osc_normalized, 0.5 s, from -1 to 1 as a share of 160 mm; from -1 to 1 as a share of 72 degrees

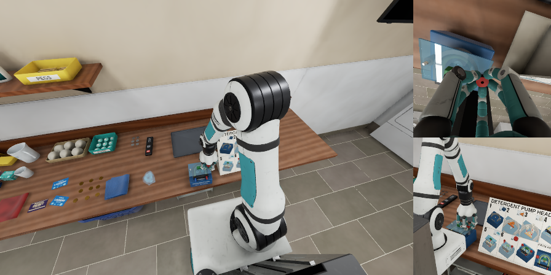R 426 70 121, 0 -1 -100, -62 -79 1, 20, tips 0 -17 145, 18 -6 146, 11 14 146, -10 15 146, -17 -5 146. Base. Camera 18 171 881, 63 -14 -76, -21 -98 0

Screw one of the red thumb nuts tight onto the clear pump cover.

[0.000, 0.002, 0.002, -0.001, 0.002, -0.307, 0.71, 0.000, -0.046, 0.021, 0.073, -0.023, 0.033, 0.051, 0.062, 0.039, -0.053, 0.060, 0.034, -0.078, -0.008, 0.035, 0.000, 0.000, 0.000]
